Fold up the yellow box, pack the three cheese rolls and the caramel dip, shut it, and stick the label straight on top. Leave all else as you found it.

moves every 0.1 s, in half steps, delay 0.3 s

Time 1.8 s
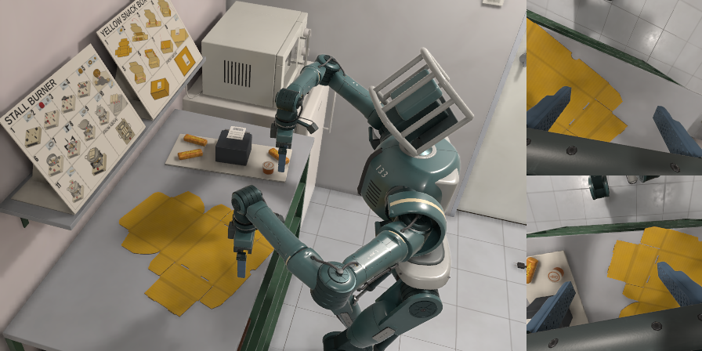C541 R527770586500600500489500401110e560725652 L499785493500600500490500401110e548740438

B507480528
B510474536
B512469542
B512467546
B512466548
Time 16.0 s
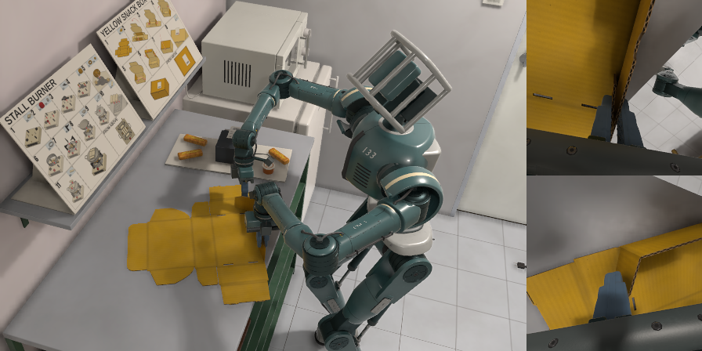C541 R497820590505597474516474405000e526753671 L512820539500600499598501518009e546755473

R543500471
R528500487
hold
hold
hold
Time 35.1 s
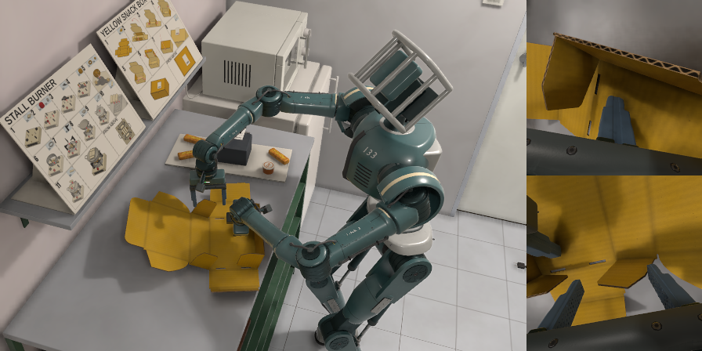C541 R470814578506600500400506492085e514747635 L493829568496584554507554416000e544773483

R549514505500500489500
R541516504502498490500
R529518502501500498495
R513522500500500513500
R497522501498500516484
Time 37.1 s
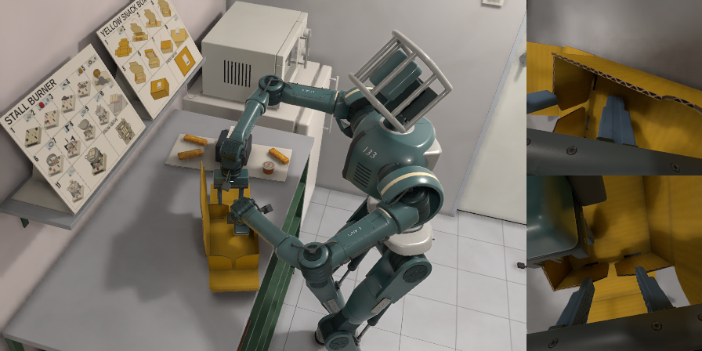C541 R486814579499600499400499492055e516744647 L494825564495585553507553416000e546771479

L475448395480494520500
L469460386468492522500
L469478382458490523500
L468492378451490523500e523454472
L469500376449490522500
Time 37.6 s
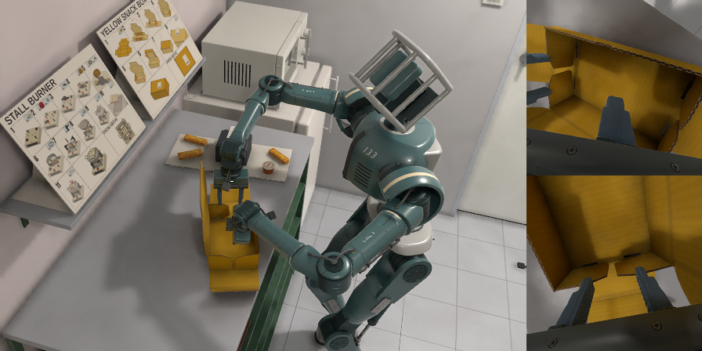C541 R486814579499600499400499492055e516744647 L492812541487587547505548412000e555761463

L474508373460492515500
L483518377476494508500
L493526385495496502500
L499536393509498499500
L500556423513500498500
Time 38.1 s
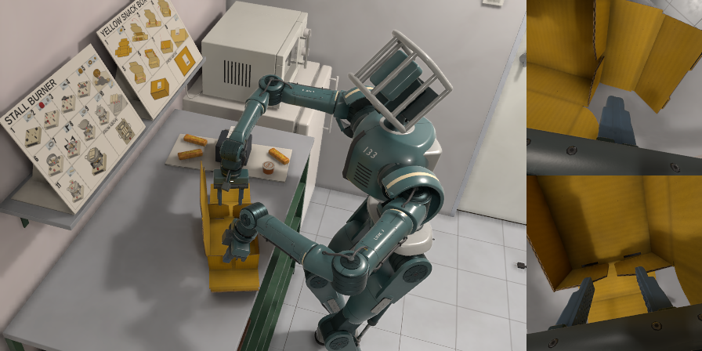C541 R486814579499600499400499492055e516744647 L485807509466594509506512401000e562752456

L499572461513500498500
L498576489511500500500
L496566505509500499500
L496540535513500500500
L493514559519500501510
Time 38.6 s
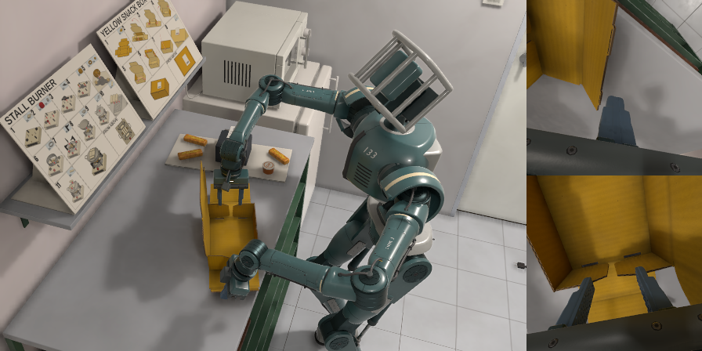C541 R486814579499600499400499492056e516744647 L485816484465593509508512401000e572756449

L493492566523500502500
L495482556525500503525
L494470538523498506500
L496462528523498508524
L495460530523496508500
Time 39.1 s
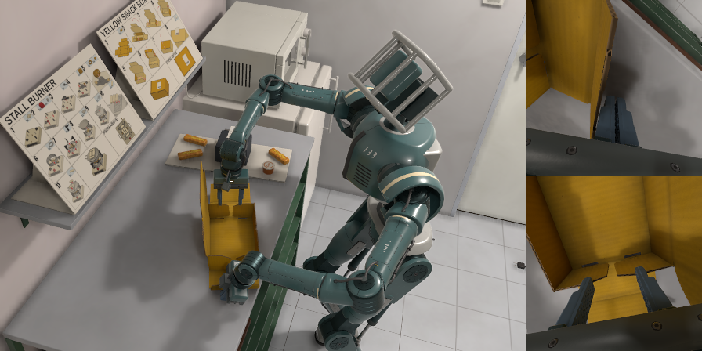C541 R486814579499600499400499492055e516744647 L485826493464590523508527404006e571761450

L496464541522496510521e511496493
L493472555521494512500e505500498
L493478566519494511513e497500501
L492486574514496509500e486504508
L492492574505496508503
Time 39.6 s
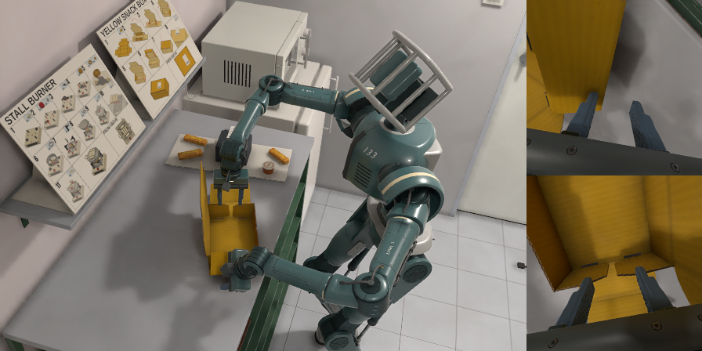C541 R486814579499600499400499492055e516744646 L484816502456581539508546412048e575761448

L493498572500496506500
L494506562492498504495
L496520541472496507500
L496532518453494513485
L497536497443492515500
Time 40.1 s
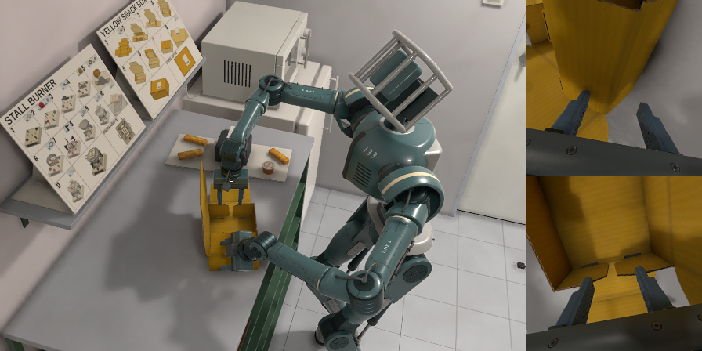C541 R486814579499600499400499491055e516744646 L482812519447573543507555417063e571762451

L498540489443494515482
L496542477449496511500
L496536471459498506470
L496524475476500502500
L497514480487498500500
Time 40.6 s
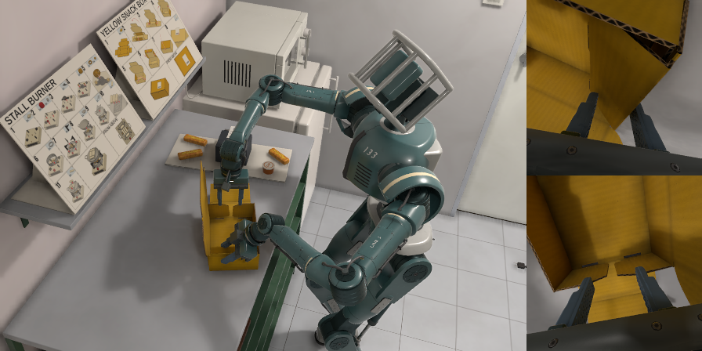C541 R486814579499600499400499491056e516744646 L482817523437577510508519402038e561764458

hold
hold
L498520482
L498526482
L498532482
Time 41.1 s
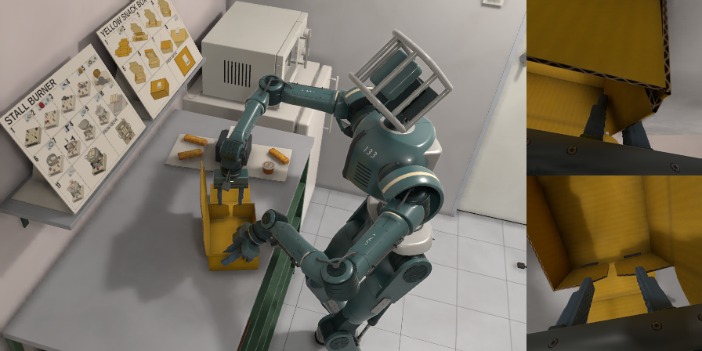C541 R486814579499600499400499491055e516744647 L482820521433575495507501400019e558765461

L498538482
L498544482
L498550482
L497554484
L497556484
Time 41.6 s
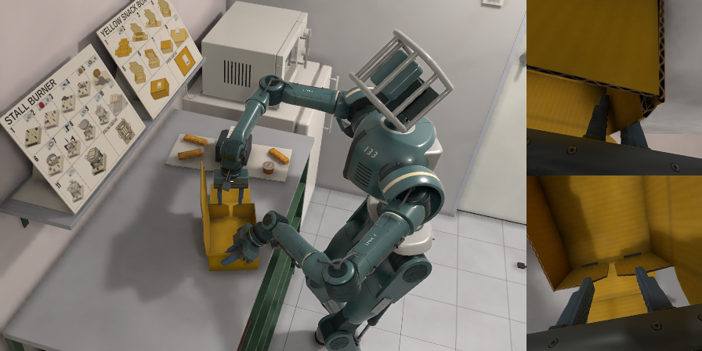C541 R486814579499600499400499491055e516744646 L482821521432573495508501400015e558765461

L497552486
L498548487499498491497
hold
L497544486
hold
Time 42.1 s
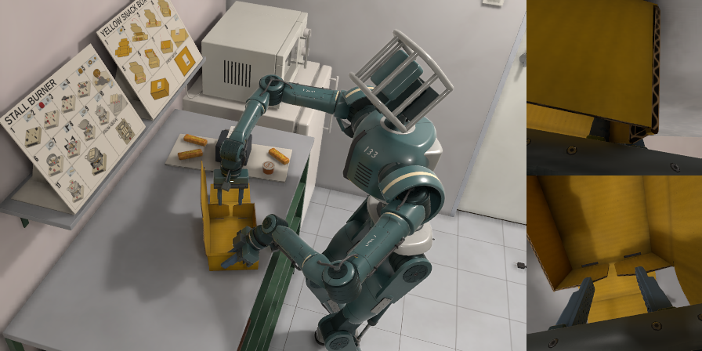C541 R486814579499600499400499491055e516744646 L482824520432573495508500400011e559767461

hold
hold
hold
R497500508503494499508 L497534490
R502480513504484501500 L496530492
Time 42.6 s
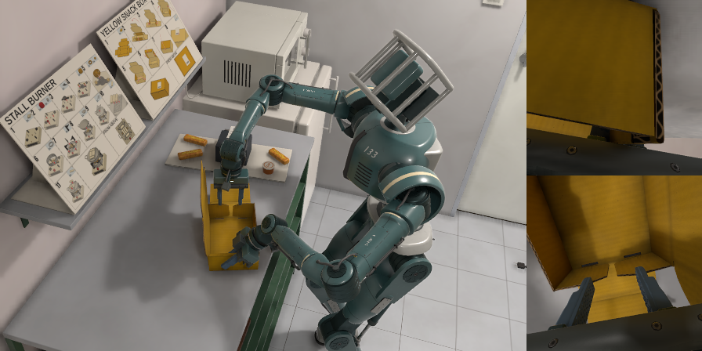C541 R486814579499600499400498491055e516744646 L482824520433574494509500400009e558767462

R499470521504466506494 L496528494
R495474530506448513483 L495524496
R491486537507438515500
R488490538507436515487
R487494540507436515500
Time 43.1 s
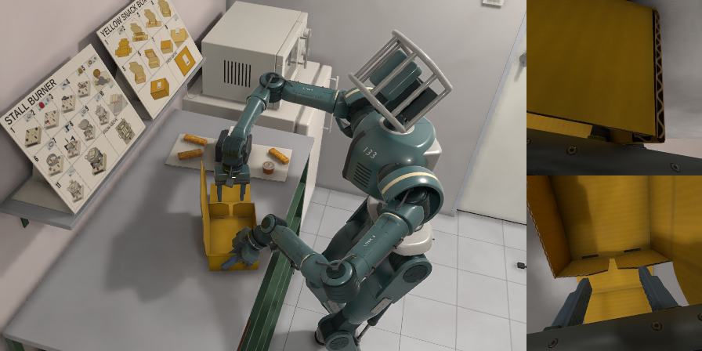C541 R486810582496600501402497479058e517742649 L482825520434575494509500400009e558767462

R483498545507436515488e523488549
R481506553507436515500
R477512556507438515488
R474518561507438515500
R472520564507436515490
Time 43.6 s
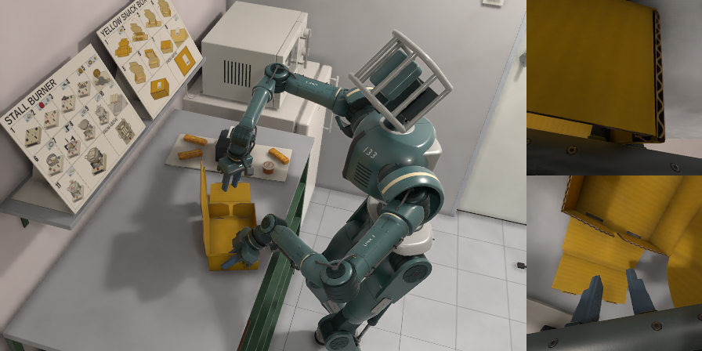C541 R484807591483599500426487434032e521739661 L482825520434575494509500400009e558767462

R472522564507436515500
R474526561507438515493
R479546546502452511500
R485568529497468508500
R492576510495484502500e504524506
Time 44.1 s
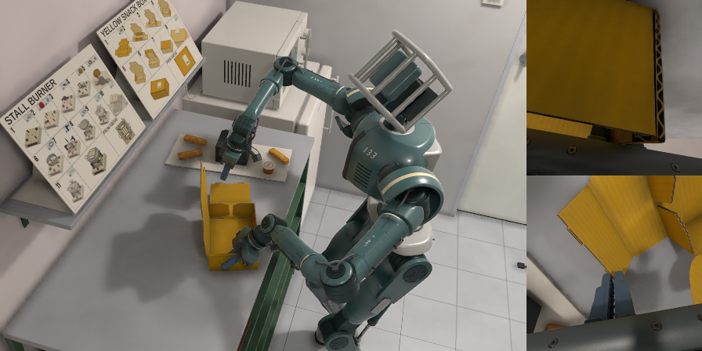C541 R478811608470595491482485403004e530742677 L482825520434575494509499400009e558767462

R495570496494494500500
R498542465487500500500
R502516441479502499511
R503492435477500500500
R503480446477500500525
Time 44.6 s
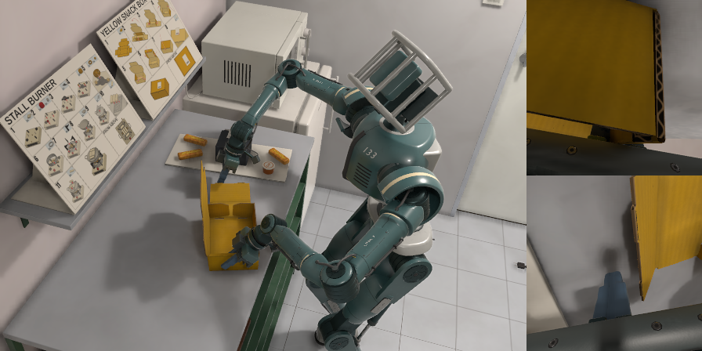C541 R475825615467593481509483402000e534748682 L482825520434575494509500400009e558767462

R501468462476502502500
R499460474477502504524
R500460470476502506500
R501464458476504508521
R502472443478506509500
